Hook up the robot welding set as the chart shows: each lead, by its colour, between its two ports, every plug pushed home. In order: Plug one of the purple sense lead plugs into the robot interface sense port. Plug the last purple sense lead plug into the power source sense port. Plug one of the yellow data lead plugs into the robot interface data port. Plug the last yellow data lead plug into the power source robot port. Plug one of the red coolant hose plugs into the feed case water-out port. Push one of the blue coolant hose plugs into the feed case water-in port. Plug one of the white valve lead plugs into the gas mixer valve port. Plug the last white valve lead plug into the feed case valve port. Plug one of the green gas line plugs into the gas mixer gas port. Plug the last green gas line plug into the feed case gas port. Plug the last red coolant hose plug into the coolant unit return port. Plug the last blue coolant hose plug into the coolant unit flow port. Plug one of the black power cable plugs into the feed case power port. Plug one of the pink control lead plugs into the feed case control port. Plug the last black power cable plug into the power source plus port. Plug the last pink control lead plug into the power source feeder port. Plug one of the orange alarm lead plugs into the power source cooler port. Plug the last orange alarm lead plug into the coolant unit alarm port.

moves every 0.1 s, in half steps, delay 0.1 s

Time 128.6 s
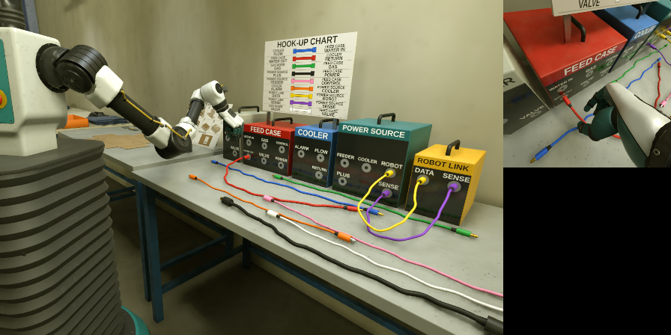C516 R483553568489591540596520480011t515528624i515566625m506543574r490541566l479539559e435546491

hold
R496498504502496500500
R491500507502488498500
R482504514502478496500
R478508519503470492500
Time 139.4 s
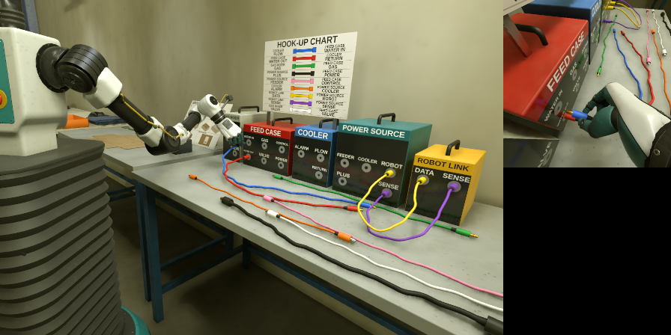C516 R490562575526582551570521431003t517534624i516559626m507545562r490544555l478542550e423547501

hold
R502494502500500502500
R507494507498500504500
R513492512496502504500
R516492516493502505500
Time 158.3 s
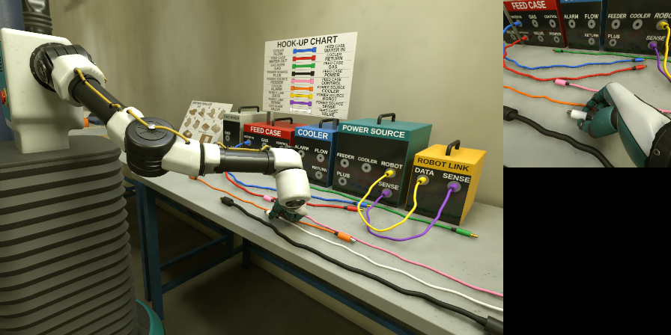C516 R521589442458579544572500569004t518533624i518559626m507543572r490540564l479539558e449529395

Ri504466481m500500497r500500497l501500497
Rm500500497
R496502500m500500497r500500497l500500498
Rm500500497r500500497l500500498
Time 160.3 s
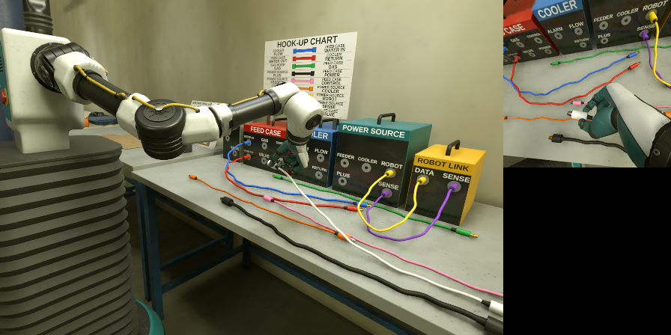C516 R521554453437567540577542548003t516534624i516559626m507545562r490543556l478542551e455520397

R496496500500500500500t502516494i502483493m500501500
hold
Rm500500501
hold
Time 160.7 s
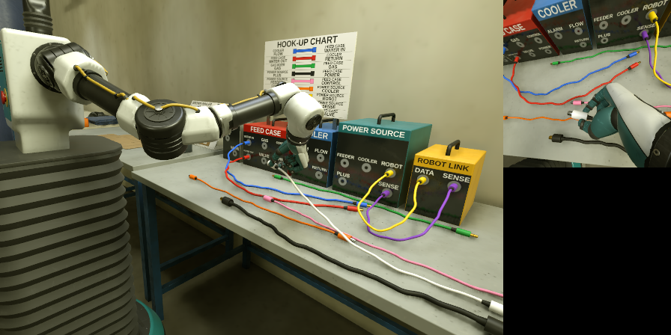C516 R521554453437567540576543548005t516533624i516560625m507546562r490544555l478542551e455520397

B501503507
B502509521
B503516538
B505523553
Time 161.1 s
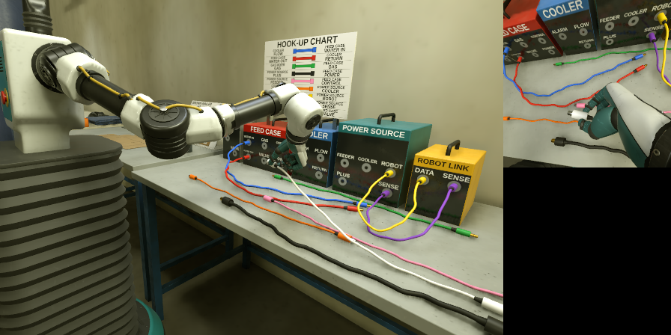C516 R520554461436566538575542551005t516533624i516560625m507546562r490544555l478542551e456520401

B506528564
B506531571
B505531573
B505531571
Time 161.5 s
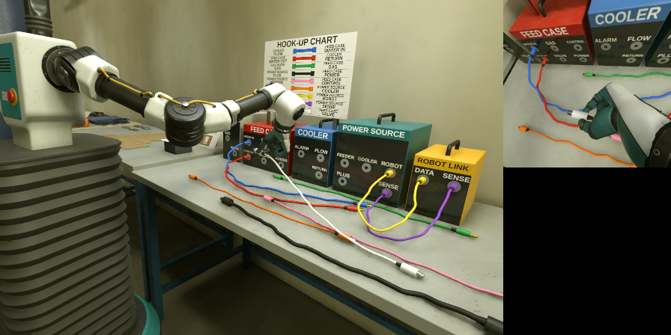C516 R511554502430567525564543564005t516533624i516560625m507546562r490544555l478542551e459520428

B505528564
B505523554
B504517540
B502510524
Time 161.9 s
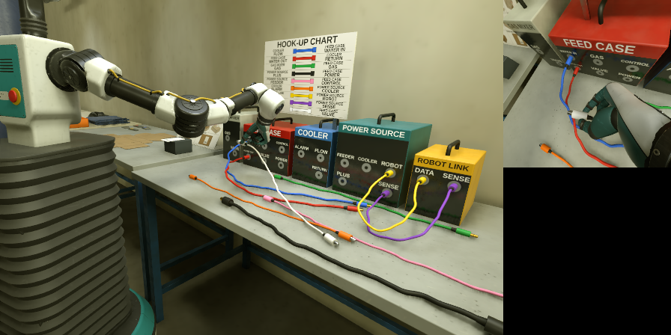C516 R495554538427567513552543574005t516533624i516560625m507546562r490544555l478542551e457520458

hold
Rt503517495r500499501
hold
hold
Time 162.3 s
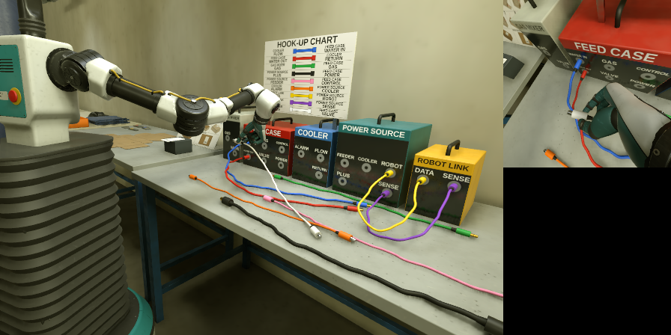C516 R493554542426566511550543576005t516533624i516560625m507546562r490543556l478542551e456520465

hold
hold
hold
hold
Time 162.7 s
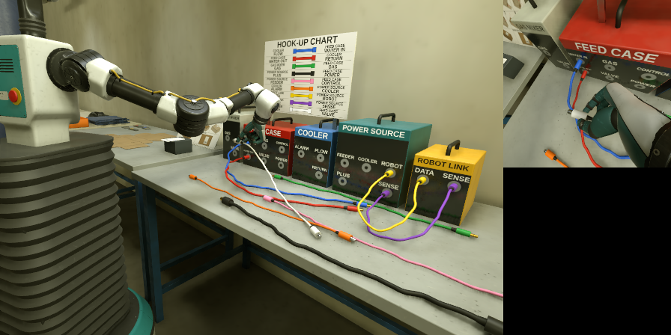C516 R492554543426567511550542576005t517533624i516560625m507546562r490543556l478542551e456520465

R491486505496504498500
R486476514493508495500
R477460527485514490500
R469452537480520485500
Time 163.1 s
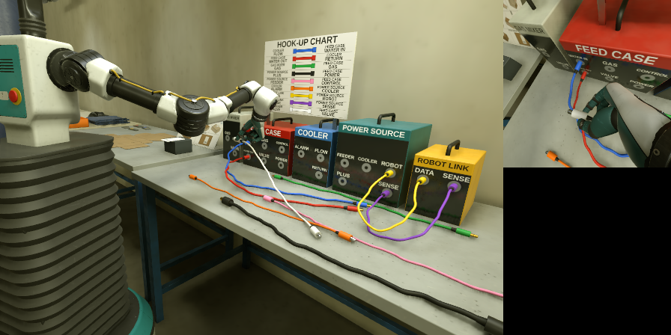C516 R491552544428568511553544572005t517533624i516560625m507546562r490543556l478542551e456520464

R463448542480524480500t501519493i504481493
R463454542483528476500t501523492i504478491
R465462540489530475500t501526490i504474489
R465470538493530473500t502529488i504471486
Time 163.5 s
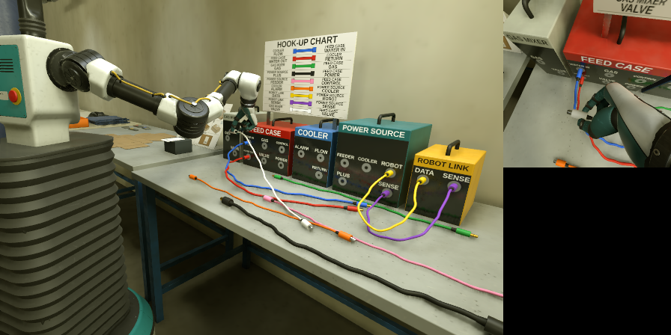C516 R486543552440579513570544556005t517533624i516560626m507546562r490543556l478542551e455522467

R468476534497530473500t504532485i506468483
R468480532501530474500t504535483i506465481
R470486531507532475500
R470492529511532475500t504532485i507468483
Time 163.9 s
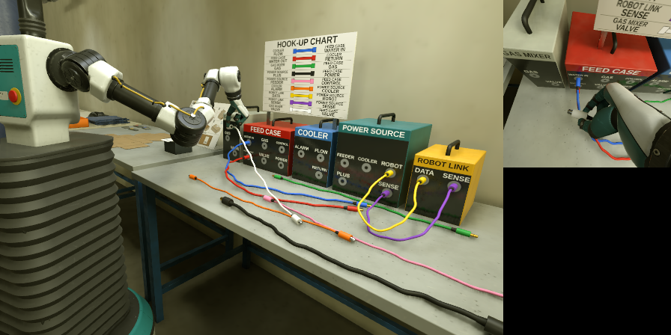C516 R481540560459588523587530540004t517534624i516559625m507546562r490543556l478542551e452530473

R471496527515532478500t504533484i507467482
R470500529516532482500t504535483i507465481
R472504531520532488500
R474510533521534492500t503531486i506468484
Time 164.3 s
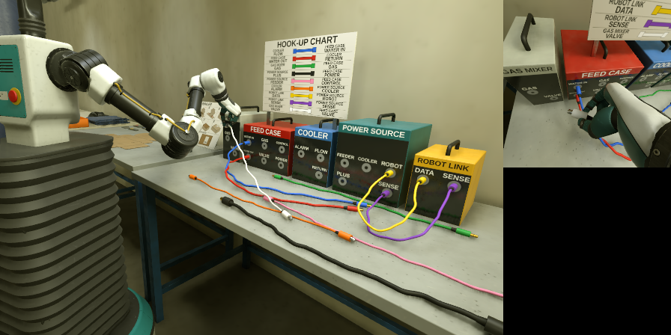C516 R476540566478589539597515522004t517534624i516560625m507546562r490543556l478542551e443542480

R476516533523534497500t503530487i506469485
R476522535522536499500t502525490i504474489r499501499
R478530536518536504500t502523491i504475489
R480536536515538508500t501518494i503480492
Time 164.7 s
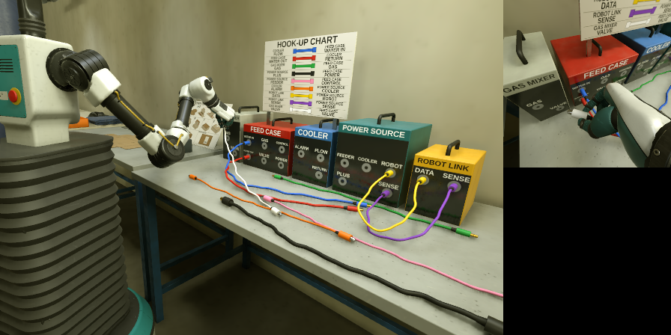C516 R473543573490582556599511501004t517534624i517560626m507546562r490543556l478542551e429554490

R484542536511538509500t501516495i501482493
R486544537509540509500
R488546533505540509500t502517494
R490550531503542506500
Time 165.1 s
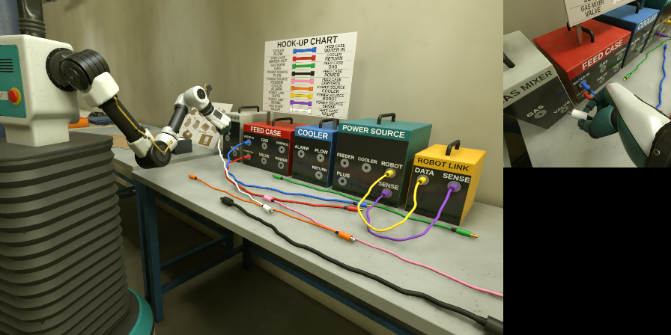C516 R470552581500578563595519476005t516533625i515560626m507546562r489544555l478542551e414560501

R494554530500542504500
R496556530498542504500
R499562528498542502500
R501564528498540500500
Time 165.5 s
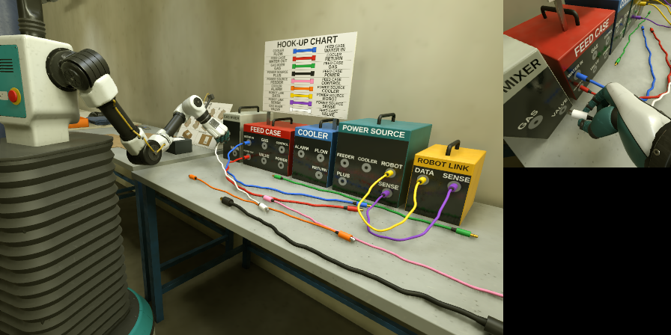C516 R470563586515578560585522451005t516533624i515560626m507546562r489544555l478542551e403560511

R501568524498534500500
R503564523500528498500
R504552515500520498500
R503534508
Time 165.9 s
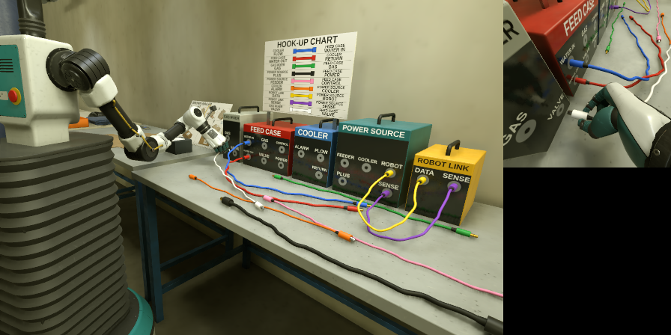C516 R472577591528579555572521434005t516533624i515560626m507546562r489544555l478542551e398558517

R502514502500504500500
hold
hold
hold
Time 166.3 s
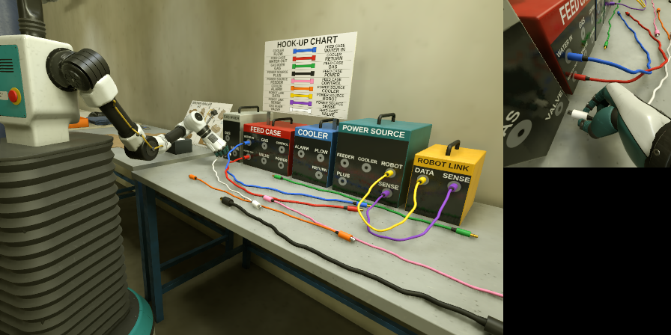C516 R472580592530579554570521431005t516533624i515560626m507546562r489544555l478542551e398557518

hold
R504494504500502502500
R509494509498504502500
R514494518496504504500
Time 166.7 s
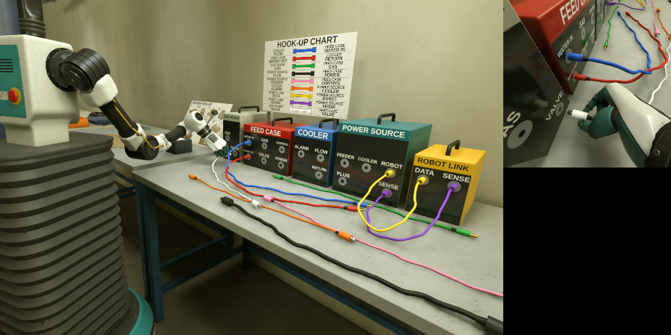C516 R473580592530579554569521431005t516533624i515560626m507546562r489544555l478542551e398557518

R516494520496504504500
R516492518
R514494514500502502500
R509496509
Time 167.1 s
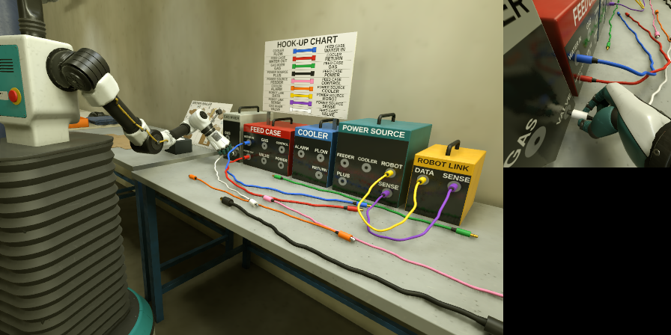C516 R476580596529581551567520429005t516533624i515560626m507546562r489544555l478542551e401552523

R507494509500500500500
Rt504521493i504479492
Rt505524491i505475489
Rt506527489i506472487
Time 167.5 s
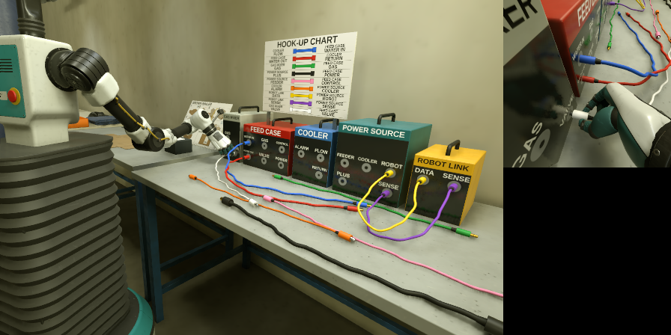C516 R478580597529581551567521429004t515533624i516560626m507546562r489544555l478542551e403550525

Rt505530487i506469485
Rt506533484i507466482
R500494504t506535483i507465481
R501492508
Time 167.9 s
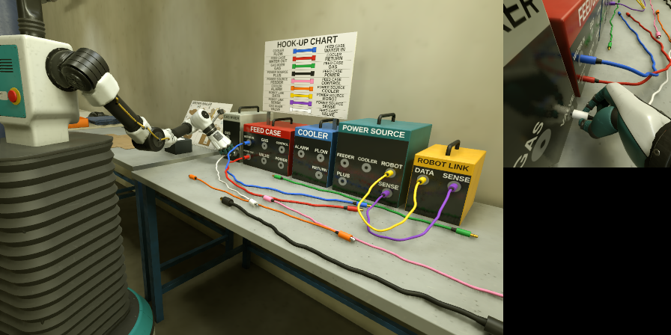C516 R478580597529581551567521429004t515534624i516560626m507546562r489544555l478542551e403550525

R502490514t507534484
R504488519
R506490521
R506494521
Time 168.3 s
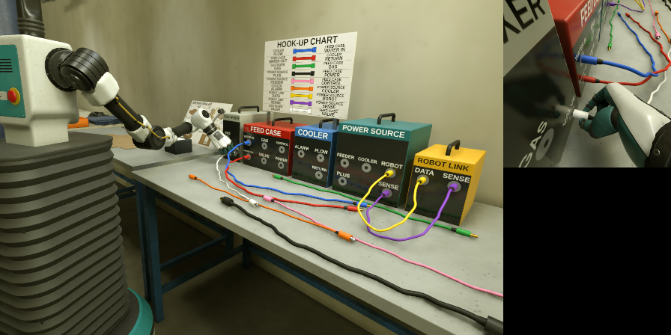C516 R478579598529582550566520428003t515535624i515560626m507546562r489544555l478542551e403549526

R508494521t505533484
R508492519
hold
hold
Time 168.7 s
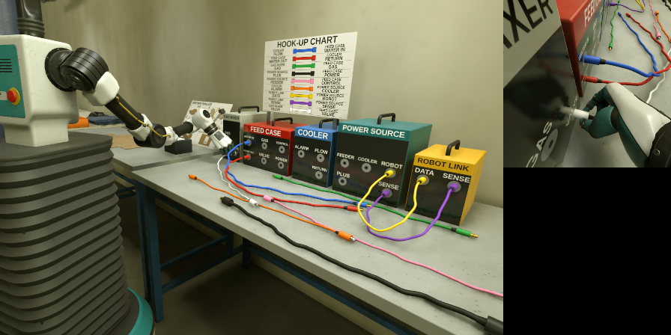C516 R479579599529582549566520428003t514536624i515561626m507546562r489544555l478542551e404547528

R502492514
hold
hold
R499492508
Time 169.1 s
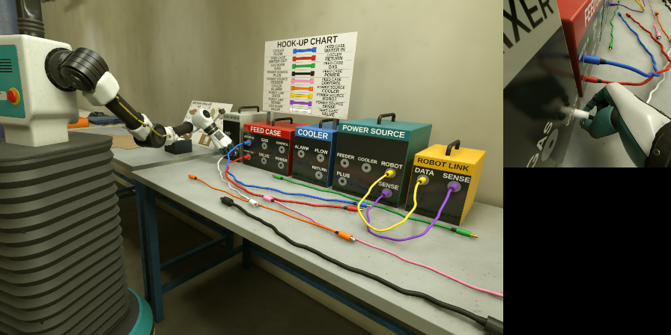C516 R479579599529582549566520428003t514536623i515561626m507546562r489544555l478542551e404547528

R496494500
R493496493
R489496489
hold
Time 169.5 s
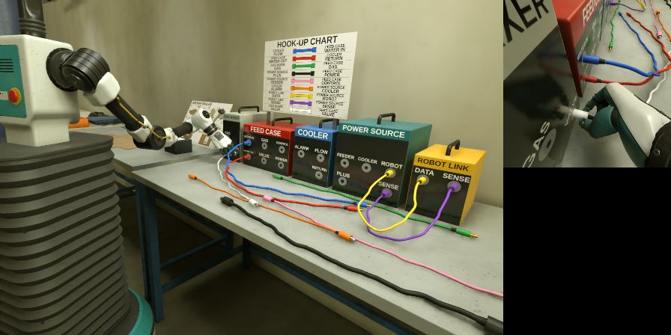C516 R478580598529581551567521429003t515535624i516561626m507546562r489544555l478542551e403549526

R491496491t503534483
hold
hold
R499494506
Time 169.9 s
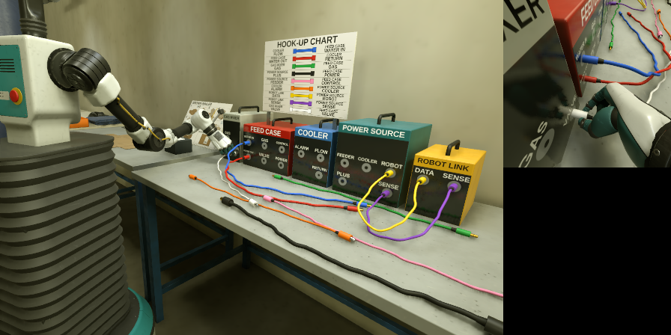C516 R478580598529581551567521429003t516535624i516561626m507546562r489544555l478542551e403550525

R508492519
R509488523
R509490523
hold
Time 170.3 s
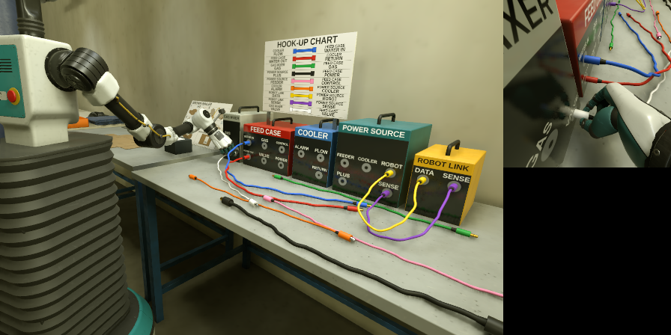C516 R479579599529582550566520428003t513536623i515562626m507546562r489544555l478542551e404547527

R506494517t505525489i506471487
R502496504t503508498i502489497
R499498494t502498500i500501500
R497498492t502496501i500502500
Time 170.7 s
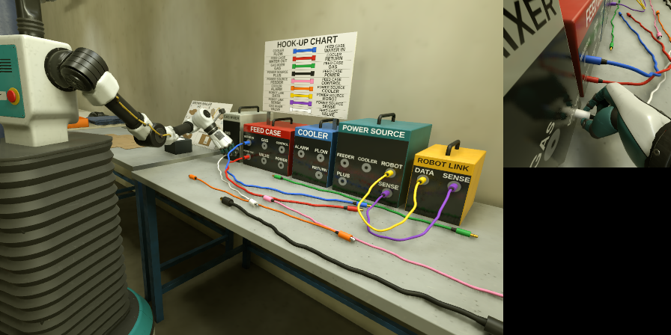C516 R479579599529582550567521428003t512536623i515563626m507546562r489544555l478542551e404546528

R497498494t501495500i500504500
Rt502493500i500505499m500498504r500498504l501498503
R495494493t502494500i500502499m500497505r500499503l500499503
R493488491t502497501m500499505r500499505l501498506
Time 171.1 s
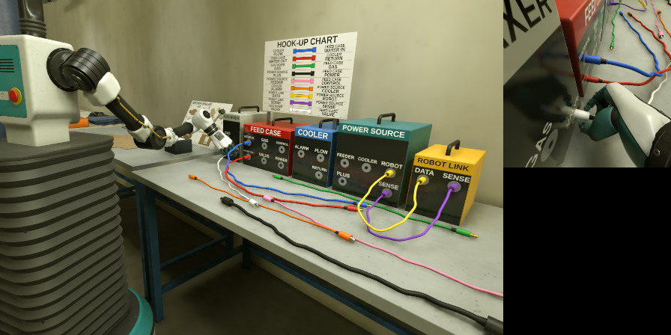C516 R479580599529581551567521429012t514529624i515568626m507544565r490542557l478541552e404548527

R491480489i500499500m499500506r500499503l500499503
R490464485498494500500i500499500m499500505r501497504l501498504
R488450480496488502500m500500505r500498504l501499503
R484444478494478503500i500499500m500500502r500499504
